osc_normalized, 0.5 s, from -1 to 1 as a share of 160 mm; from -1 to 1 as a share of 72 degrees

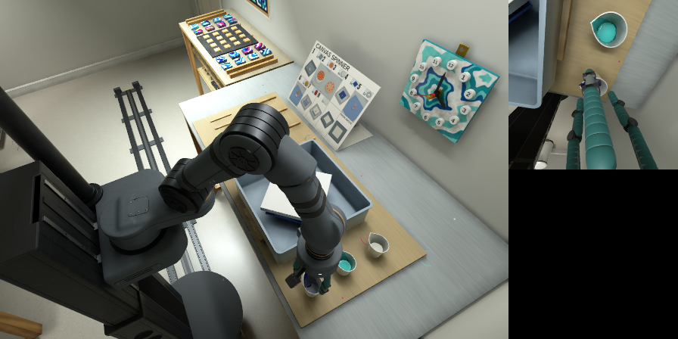R 430 -265 927, 0 0 -100, 87 -49 0, 66. Base. Camera 233 -469 1737, 20 60 -77, 90 -42 -9

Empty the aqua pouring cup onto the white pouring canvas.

[0.540, 0.026, 0.071, 0.000, -0.002, -0.001, -0.08, 0.000, 0.000, 0.000]
